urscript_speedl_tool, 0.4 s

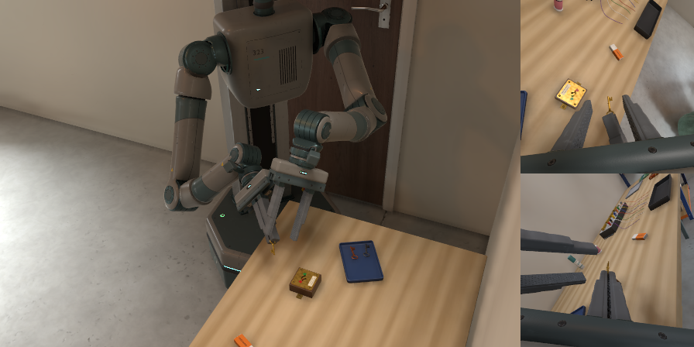R -31 926 926, 25 28 -92, -66 75 5, 2. L -8 886 902, -33 80 -51, -89 -44 -11, 56. Camera 1026, -4 62 79, 100 7 0

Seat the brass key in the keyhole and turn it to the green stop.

speedl(in_tool([0.000, 0.000, 0.000, 0.00, 0.00, 0.00]), a=5) # right
rq_move(255) # right
speedl(in_tool([-0.005, -0.061, -0.082, 0.00, 0.19, 0.25]), a=5) # left
rq_move(143) # left
